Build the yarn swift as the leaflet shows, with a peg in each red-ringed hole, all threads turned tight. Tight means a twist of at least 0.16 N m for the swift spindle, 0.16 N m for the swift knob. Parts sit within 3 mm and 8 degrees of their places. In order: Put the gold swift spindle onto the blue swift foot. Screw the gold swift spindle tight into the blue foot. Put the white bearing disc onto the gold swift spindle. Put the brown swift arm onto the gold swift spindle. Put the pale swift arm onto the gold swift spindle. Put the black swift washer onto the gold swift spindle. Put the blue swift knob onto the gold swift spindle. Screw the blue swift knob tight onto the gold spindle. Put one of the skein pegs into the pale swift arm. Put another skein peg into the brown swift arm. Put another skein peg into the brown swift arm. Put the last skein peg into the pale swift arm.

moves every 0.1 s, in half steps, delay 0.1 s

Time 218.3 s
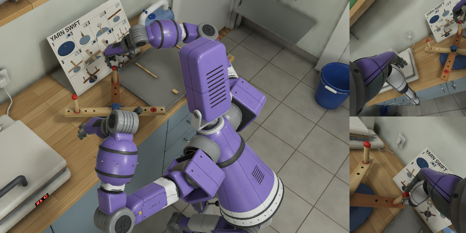C553 R457816549500600500404500527008t515529625i515561626m507544563r490542556e550783568 L459781433500600500587500451096t515512623i521394624m504394625r487393622e476784365

Rt501500500i500499500r500499500
Rt500499500i500501500r500499500
Rt500498500i500501500
Rt500498500i500502500r500501500
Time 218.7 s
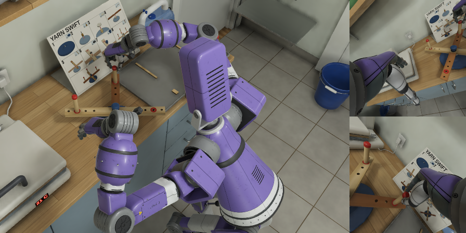C553 R457816549500600500404500527010t515528625i515562626m507544563r490541556e550783568 L459781433500600500587500451096t515512623i521394624m504394625r487393622e476784365

Rt500498500i500502500
Rt500493499i500509499m500500503r500499504
Rt500494499i500509499m500499504r500498506
Rt500497500m500498505r500499507
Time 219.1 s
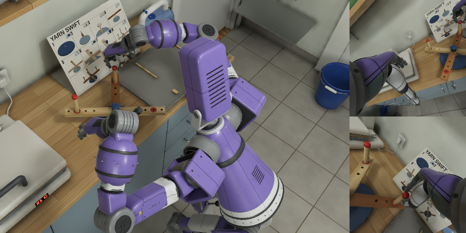C553 R457816549500600500404500527018t515523625i515568626m507544565r490541558e550783568 L459781433500600500587500451096t515512623i521394624m504394625r487393622e476784365

Rm499500506r500500506
Rm499500506r500500504
Rm500501505
Rm500500502
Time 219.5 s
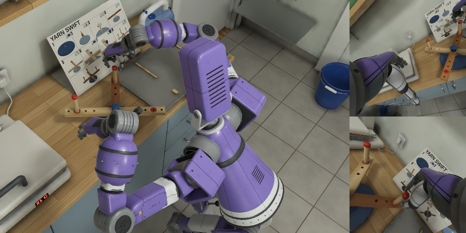C553 R457816549500600500404500527022t515521625i515573625m506543572r490540565e550783568 L459781433500600500587500451096t515512623i521394624m504394625r487393622e476784365

Rm500501501
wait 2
R500478500
R504456502e501478494
R519442511e516474498
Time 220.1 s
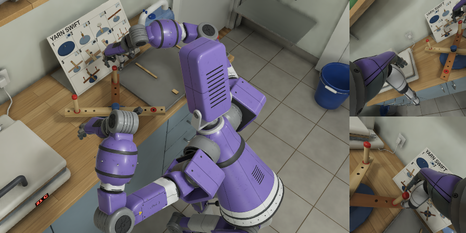C553 R457816549500600500404500527022t515521625i515573625m506544574r490540566e550783568 L459781433500600500587500451096t515512623i521394624m504394625r487393622e476784365

R541442525e534478507
R566456543e562490519
R585478554
R594498560
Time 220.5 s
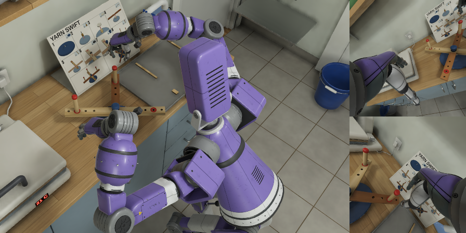C553 R465804554500600500404500527022t515521625i515573625m506544574r490540566e557778569 L459782433500600500587500451096t515512623i521394624m504394625r487393622e476784365

R594506560
R594508560
R596510561
R594510560e591524504
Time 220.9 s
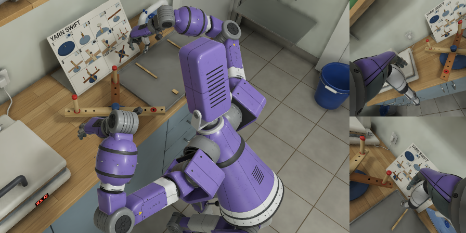C553 R482804565499600500404499527022t515521625i515573625m506544574r490540566e577784575 L459781433500600500587500451096t515512623i521394624m504394625r487393622e476784365

R594510560
R596508561
R593510557
R594510560
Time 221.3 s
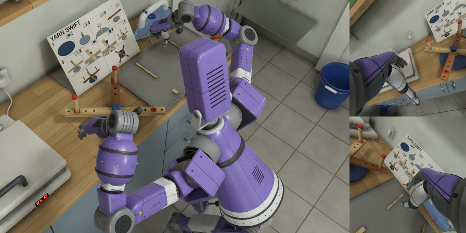C553 R505806580499600500404499527022t515521625i515573625m506544574r490540566e596790575 L459781433500600500587500451096t515512623i521394624m504394625r487393622e476784365

R594510560
R594508560
R596508559
R594510560
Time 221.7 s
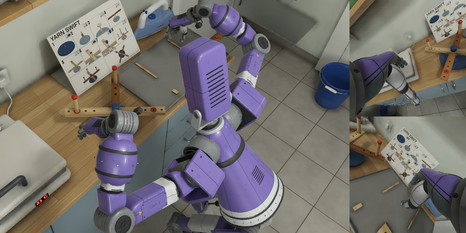C553 R522808591500600500404500527022t515521625i515573625m506544574r490540566e610797571 L459781433500600500587500451096t515512623i521394624m504394625r487393622e476784365

R596510561
R594510560
R594512560
R592520559
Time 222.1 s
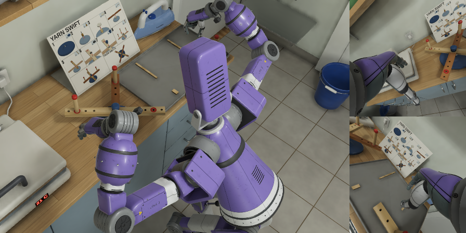C553 R545810605500600500404500527022t515521625i515573625m506544574r490540566e620802567 L459781433500600500587500451096t515512623i521394624m504394625r487393622e476784365

R589528556
R573544546
R551558532
R528558517e519516482
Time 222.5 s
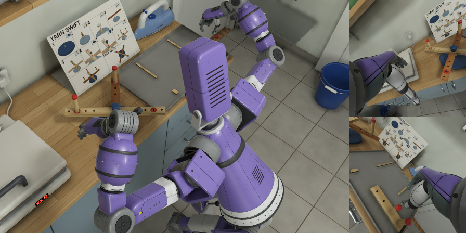C553 R562816616500600500404500526022t515521625i515573625m506544574r490540566e626804563 L459781433500600500587500451096t515512623i521394624m504394625r487393622e476784365

R510548507e511516490
R500526500e507508494
hold
hold
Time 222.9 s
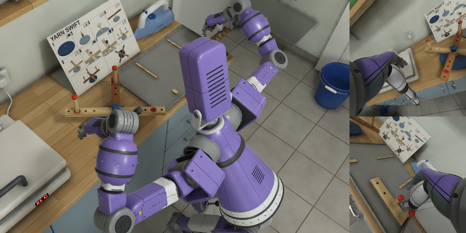C553 R566826618500600500404500527022t515521625i515573625m506544574r490540566e629807560 L459781433500600500587500451096t515512623i521394624m504394625r487393622e476784365

hold
hold
hold
R497520501
R497538503
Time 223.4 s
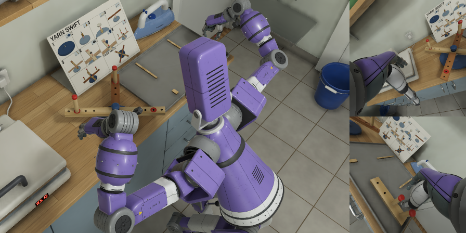C553 R566826618500600500404500527022t515521625i515573625m506544574r490540566e630807560 L459781433500600500587500451096t515512623i521394624m504394625r487393622e476784365

R499544502
R500536500
R500522500
hold
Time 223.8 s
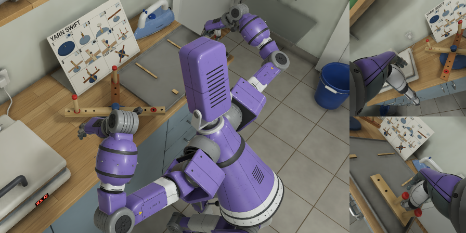C553 R566834619500600500404500527022t515521625i515573625m506544574r490540566e631807559 L459781433500600500587500451096t515512623i521394624m504394625r487393622e476784365

R500502500
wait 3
Rt500506499i500496500
hold
Rt500505500i500496500
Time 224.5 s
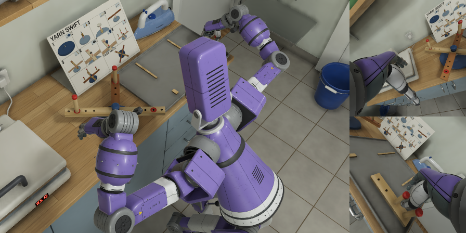C553 R566835619500600500404500527020t515522625i515572625m506544574r490540566e631808559 L459781433500600500587500451096t515512623i521394624m504394625r487393622e476784365

Rt500503500i500496500
Rt500503500i500496500
Rt500504500i500495500
Ri500495500
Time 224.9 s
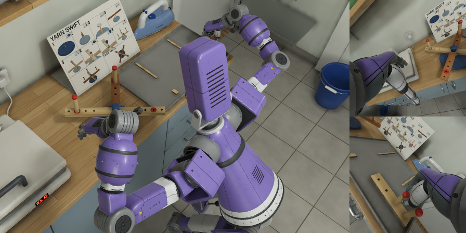C553 R566835619500600500404500527013t515528624i516568625m506544574r490540566e632808559 L459781433500600500587500451096t515512623i521394624m504394625r487393622e476784365

Rt500504500i500495500
Rt500502499i500498499
Rt500507498i500494498m500500499r500500499
Rt501512496i502489496m500500497r500500497
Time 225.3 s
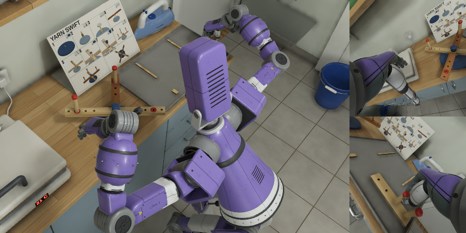C553 R566835619500600500404500527009t515530625i515564626m506544574r490540566e631808559 L459781433500600500587500451096t515512623i521394624m504394625r487393622e476784365

Ri502488496
Rt501512497m500500497r500500497
Rm500500497r500500497
Rm500500497
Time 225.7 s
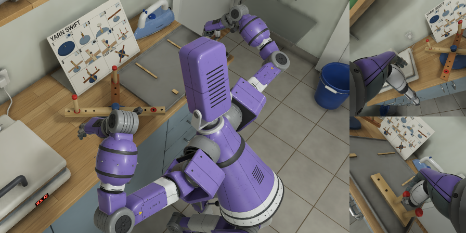C553 R566835619500600500404500527007t515531624i516563625m506544571r490540563e631808559 L459781433500600500587500451096t515512623i521394624m504394625r487393622e476784365

Rm500500497r500500497
hold
Rm500500497r500501497
hold
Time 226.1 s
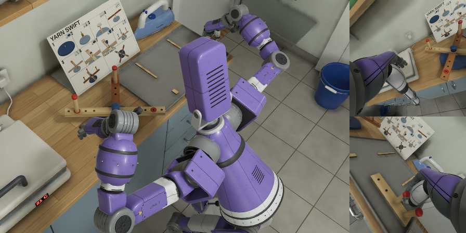C553 R566835619500600500404500527007t515531624i516563625m506544567r490540559e631808559 L459781433500600500587500451096t515512623i521394624m504394625r487393622e476784365

Rm500500497
Rr500501499
R500486500
R500464500m500501499r500501499
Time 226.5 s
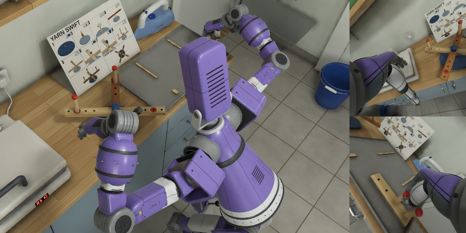C553 R566835619500600500404500527007t515531624i516563625m506544564r490541557e631808559 L459781433500600500587500451096t515512623i521394624m504394625r487393622e476784365

R493442490
R483430475
R468432450
R450446427e491500505
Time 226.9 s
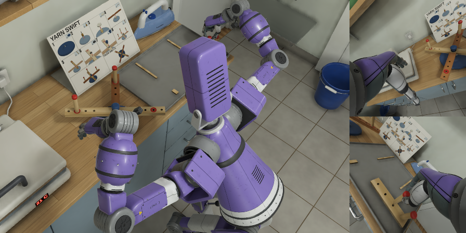C553 R564824616500600500404500527008t515531624i516563625m506545563r490543556e630806560 L459781433500600500587500451096t515512623i521394624m504394625r487393622e476784365

R441464412500498500500e497504503
R438476408e497500503
R436484403497498501500e494498504
R434486402497498501500
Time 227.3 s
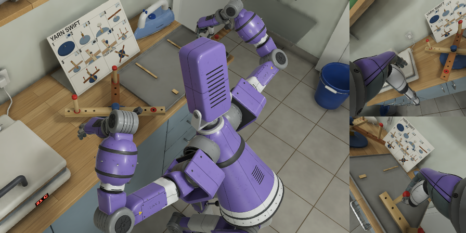C553 R553816600500600501403500526008t515531624i516563625m506545563r490543556e629806561 L459781433500600500587500451096t515512623i521394624m504394625r487393622e476784365

R435486405
R435486405498498499500
R434486402
R435488405499498502500
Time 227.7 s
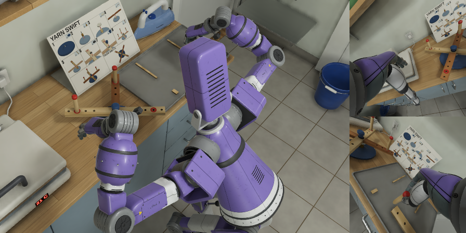C553 R539813579500600500403500525008t515531624i516563625m506545563r490543556e625803564 L459781433500600500587500451096t515512623i521394624m504394625r487393622e476784365

R436486403499496502500
R436486403
R435486405
R435486405e410452525
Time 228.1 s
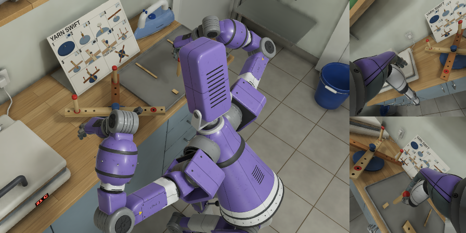C553 R528810561500600501403500524008t515531624i516563625m506545563r490543556e613797570 L459781433500600500587500451096t515512623i521394624m504394625r487393622e476784365

R434486402498498499500
R436484403
R435486405499498502500
R435486405499498502500e389446494
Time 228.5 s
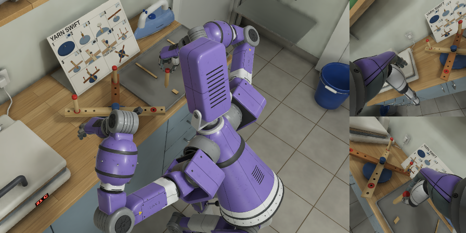C553 R512807539501600500403501523008t515531624i516563625m506545563r490543556e592787575 L459781433500600500587500451096t515512623i521394624m504394625r487393622e476784365

R437486406e391440479
R436486403499498502500
R436486403
R436486403500498500500
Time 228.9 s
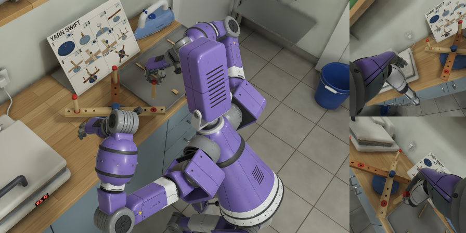C553 R499804519500600500402500522008t515531624i516563625m506545563r490543556e568775571 L459781433500600500587500451096t515512623i521394624m504394625r487393622e476784365

R435486405500498500500
R437486406e411458434
R436486403499498502500e409472428
R437486406e407492425
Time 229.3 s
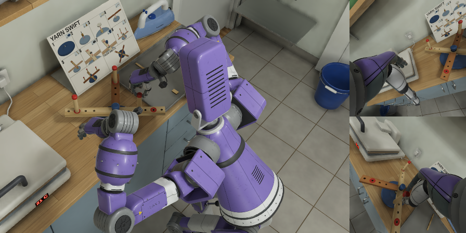C553 R485801498501600500402501521008t515531624i516563625m506545563r490543556e546766558 L459781433500600500587500451096t515512623i521394624m504394625r487393622e476784365

R437494406499498502500e415496422
R436502408499498502500e430492418
R447520419499498502500e443500428
R460540438499498502500e457512450
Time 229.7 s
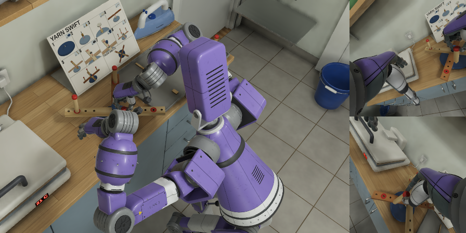C553 R472799478501600500402501519008t515531624i516563625m506545563r490543556e528763541 L459781433500600500587500451096t515512623i521394624m504394625r487393622e476784365

R476550465
R490546489
R498532499
hold
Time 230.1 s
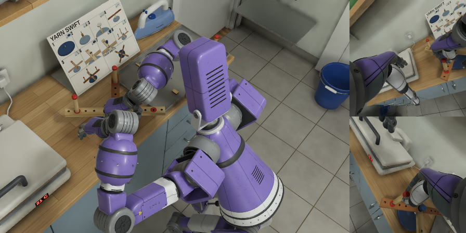C553 R466808469500600500402500519008t515531624i516563625m506545563r490543556e521767534 L459781433500600500587500451096t515512623i521394624m504394625r487393622e476784365

hold
hold
R500500500
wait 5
R499502502
R501506503
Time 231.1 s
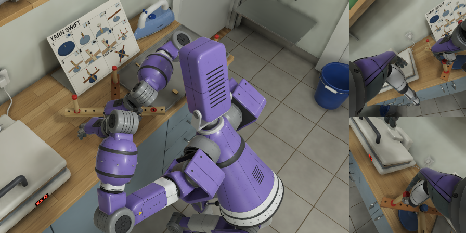C553 R466810469500600500402500518008t515531624i516563625m506545563r490543556e521768535 L459781433500600500587500451096t515512623i521394624m504394625r487393622e476784365

R501510503
R499510502t502513496i501489497r500501500
R499510502
R500512500
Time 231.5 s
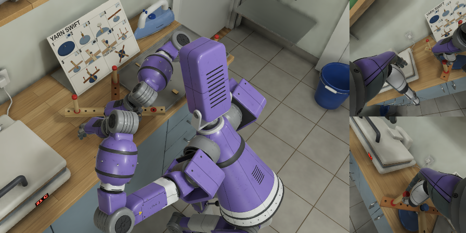C553 R466812470500600500402500519008t516531624i516563625m506545563r490543556e521768535 L459781433500600500587500451096t515512623i521394624m504394625r487393622e476784365

R500512500
R500510500
R500510500
R500510500t500511497
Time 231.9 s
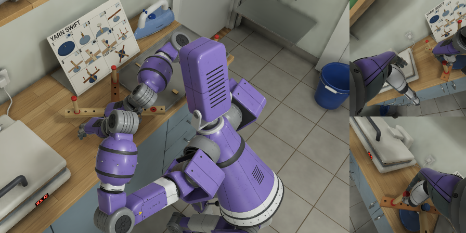C553 R466814470500600500402500518007t516532624i515564625m506545563r490544556e520770536 L459781433500600500587500451096t515512623i521394624m504394625r487393622e476784365

R500510500
R500510500
R500500500
hold
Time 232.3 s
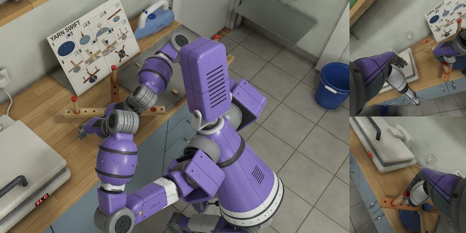C553 R466816470500600500402500519007t516532624i515564625m506545563r490544556e520770536 L459781433500600500587500451096t515512623i521394624m504394625r487393622e476784365

hold
hold
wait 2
R500490500
R500478500
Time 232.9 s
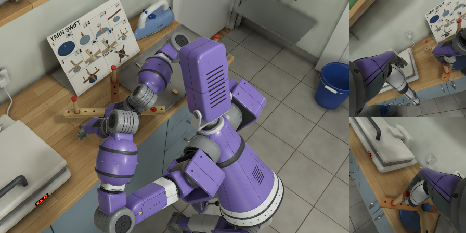C553 R466815470500600500402500518007t516532624i515564625m506545563r490544556e520770536 L459781433500600500587500451096t515512623i521394624m504394625r487393622e476784365

R500474500
R500478500
R500488500
hold
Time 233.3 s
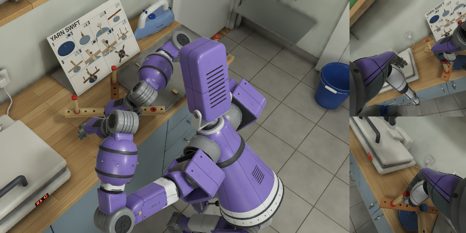C553 R466811470500600500402500518008t516532624i515563625m506545563r490544556e521768535 L459781433500600500587500451096t515512623i521394624m504394625r487393622e476784365

hold
hold
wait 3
R500502500
R497506501t499511497
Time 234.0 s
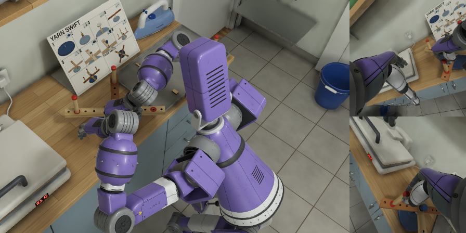C553 R466810470500600500402500518008t516532624i515563625m506545563r490544556e521768535 L459781433500600500587500451096t515512623i521394624m504394625r487393622e476784365

R497510501
R497510501
R499510502
R500510500
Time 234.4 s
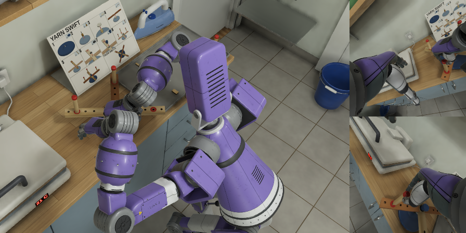C553 R466812470500600500402500519008t515532624i515563625m506545563r490544556e520769535 L459781433500600500587500451096t515512623i521394624m504394625r487393622e476784365

R500512500
R500512500
R500512500
R500510500
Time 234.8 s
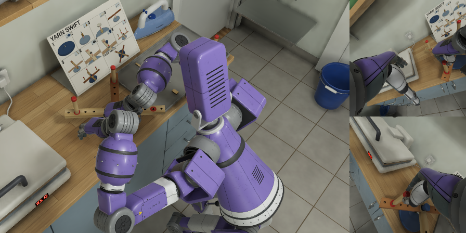C553 R466814470500600500402500518008t514532624i515563625m506545563r490544556e520770536 L459781433500600500587500451096t515512623i521394624m504394625r487393622e476784365

R500510500
R500510500
R500498500
Rt502512497
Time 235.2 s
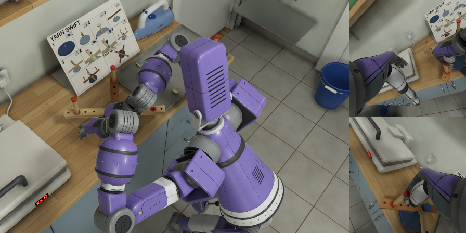C553 R466816470500600500402500519007t514532624i515563625m506545563r490544556e520771536 L459781433500600500587500451096t515512623i521394624m504394625r487393622e476784365

hold
hold
hold
hold
R500490500
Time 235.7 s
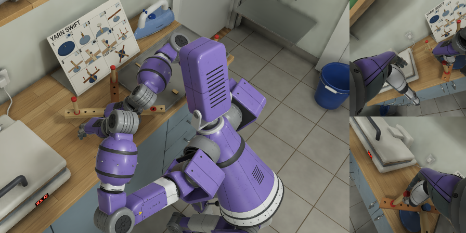C553 R466815470500600500402500518007t514532624i515563625m506545563r490544556e520771536 L459781433500600500587500451096t515512623i521394624m504394625r487393622e476784365

R500480500
R500476500
R500480500
R500488500
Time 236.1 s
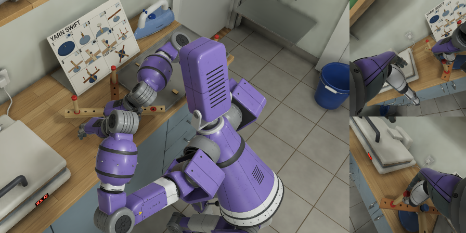C553 R466812470500600500402500519007t514532624i515563625m506545563r490544556e520770535 L459781433500600500587500451096t515512623i521394624m504394625r487393622e476784365

R500494500
hold
hold
hold
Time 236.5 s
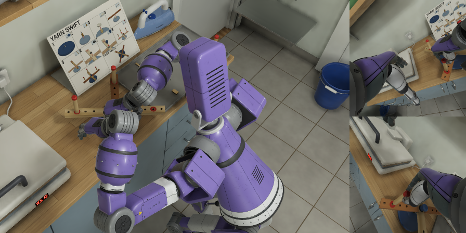C553 R466810470500600500402500518007t514532624i515563625m506545563r490544556e520769535 L459781433500600500587500451096t515512623i521394624m504394625r487393622e476784365

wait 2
R500502500
R500506500
R501510498
R501512498t503512496
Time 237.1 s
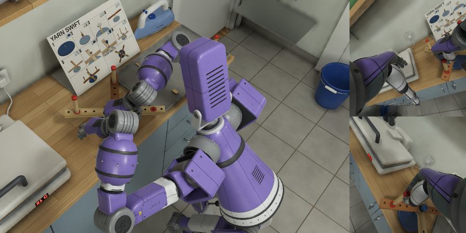C553 R466811470500600500402500518007t514532624i515563625m506545563r490544556e520769535 L459781433500600500587500451096t515512623i521394624m504394625r487393622e476784365

R501512498
R500512500
R500512500
R500512500
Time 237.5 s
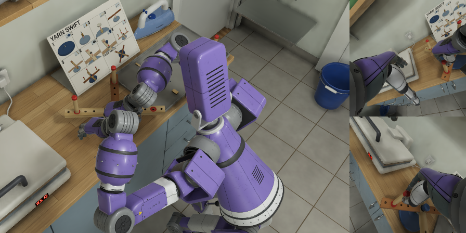C553 R466813470500600500402500518007t516532624i515564625m506545563r490544556e520770535 L459781433500600500587500451096t515512623i521394624m504394625r487393622e476784365

R500512500
R500512500
R500510500t500511497
R500508500
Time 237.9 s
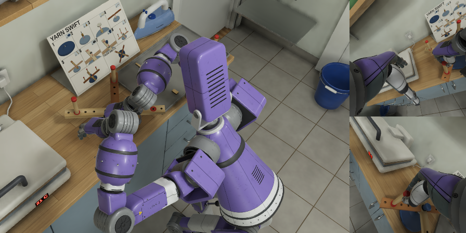C553 R466816470500600500402500519007t516532624i515564625m506545563r490544556e519772536 L459781433500600500587500451096t515512623i521394624m504394625r487393622e476784365

R500500500
R500498500
hold
hold
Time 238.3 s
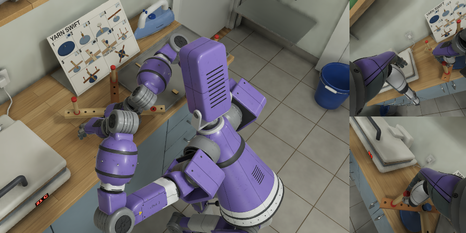C553 R466816470500600500402500519007t515532624i515563625m506545563r490544556e519772536 L459781433500600500587500451096t515512623i521394624m504394625r487393622e476784365

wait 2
R500490500
R500478500
R500472500
R500476500
R500486500
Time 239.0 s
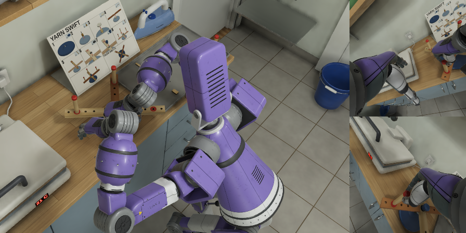C553 R466813470500600500402500519007t515532624i515563625m506545563r490544556e520770535 L459781433500600500587500451096t515512623i521394624m504394625r487393622e476784365

R500494500
hold
hold
hold
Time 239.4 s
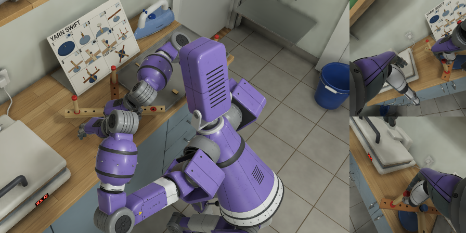C553 R466811470500600500402500518007t515532624i515563625m506545563r490544556e520770535 L459781433500600500587500451096t515512623i521394624m504394625r487393622e476784365

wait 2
R500502500
R499508502
R499512502
R499512502
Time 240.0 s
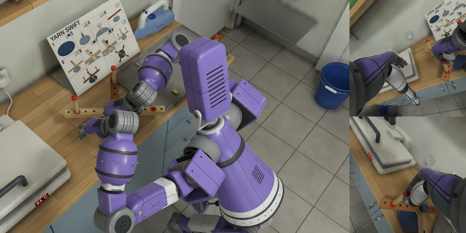C553 R466812470500600500402500519007t515532624i515563625m506545563r490544556e520770535 L459781433500600500587500451096t515512623i521394624m504394625r487393622e476784365

R499510502
R500512500
R500512500
R500512500
